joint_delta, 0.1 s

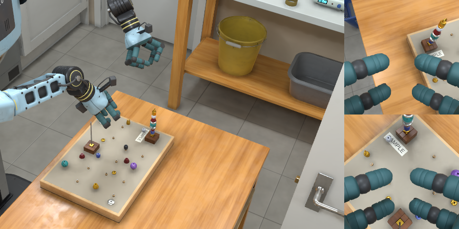R joints 85 29 -99 106 59 -50 131, 506 43 1039, 41 44 -79, 74 -68 1, 15, tips 19 -16 109, 19 16 109, -19 15 109, -19 -15 109. L joints 94 78 -100 126 -120 46 -50, 526 242 1103, 66 -24 -71, -34 -94 0, 22, tips 19 19 109, 19 -19 109, -19 -19 109, -19 19 109. Torso joints 804. Base. Camera 1072 -954 2086, -27 70 -67, 90 42 8

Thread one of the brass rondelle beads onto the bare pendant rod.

R512468483446631506329499t500500500i500500500m500500500r500500500 L499500500500498499501499t500499500i500500500m500500500r500500500 T501 B500500500
